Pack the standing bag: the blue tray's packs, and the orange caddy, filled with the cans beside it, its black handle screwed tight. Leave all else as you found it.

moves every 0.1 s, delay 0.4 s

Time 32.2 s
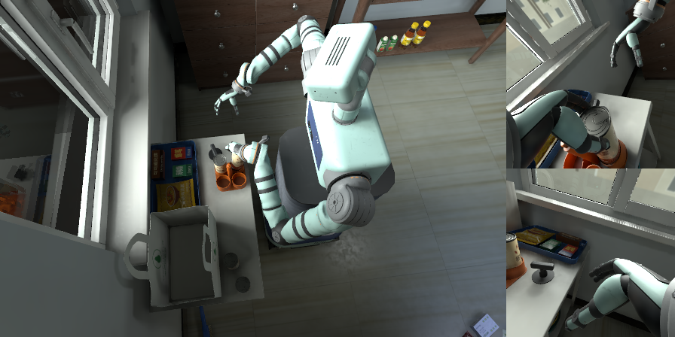C568 R472790436499587450400500502075t512496605i518583606m503583606e555727494 L485782384507596526592504460046t513491604i518433605m503433605e529763296

L500511499
L500508498
L501504498
L501501499
L501500499
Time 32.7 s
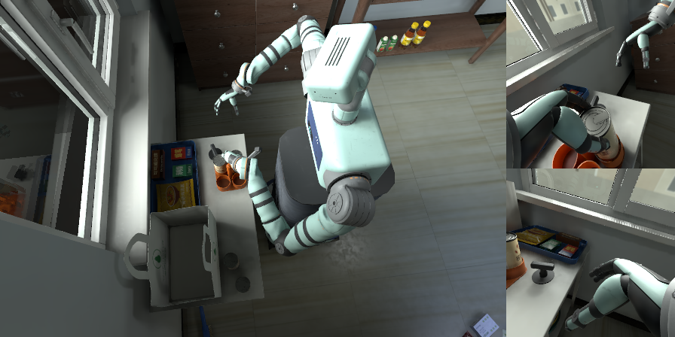C568 R472789436499587450400500502075t512496605i518583606m503583606e555727494 L482789381515592537592501461046t513491604i518433605m503433605e531764290

hold
hold
L501500500500507499500t501482498i499511499m500506499
L501500500500514499500t500501500i500501500m500501500
L501500499500516499500i500499500m500499500
L501500499500517499500t500501500i500499500m500498500
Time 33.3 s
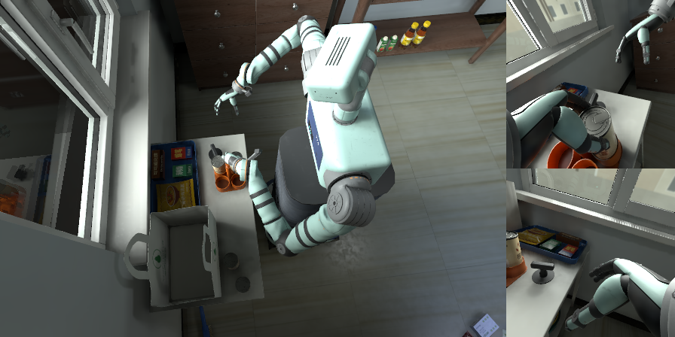C568 R472789436499587450400500502075t512496605i518583606m503583606e555727494 L482790381515592537592501460046t512491604i518433605m504433605e532764290

L501499500500518499500t500501500i500498500m500498500
L500497500500516500500t500502500i500497500m500498500
L500496499500513500500t500507500i500492500m500492500
L501494499500510500500t500511500i500488500m501486500
L499485498501505500500m500487500e487488496
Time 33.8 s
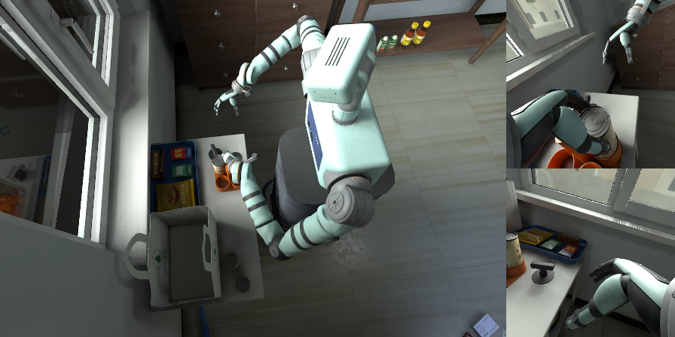C568 R472790436499587450400500502075t512496605i518583606m503583606e555727494 L482791381525592531578500438050t513493604i518431606m503430605e522757286

L497476495t500505500m500494500e488487493
L497471490500494500500
L498470484500487500500m500501500
L500476477501484500500m500501500
L502485472501483499500
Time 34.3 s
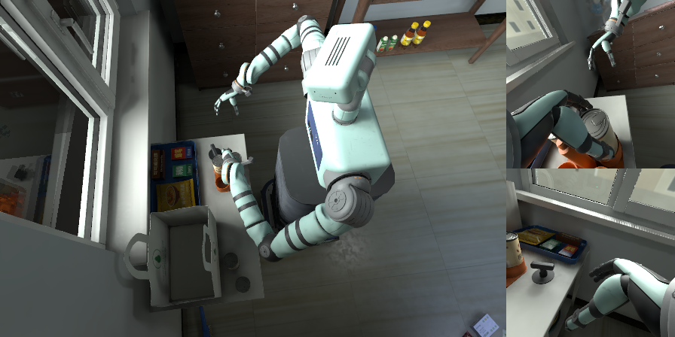C568 R472790436499587450400500502075t512496605i518583606m503583606e555727494 L482786380530592527566501424074t512504605i518418606m504416605e515750283

L503492470500482499500
L503496470500482500500
L503500471500482500500
L503502473500482500500
L503504474500481500500
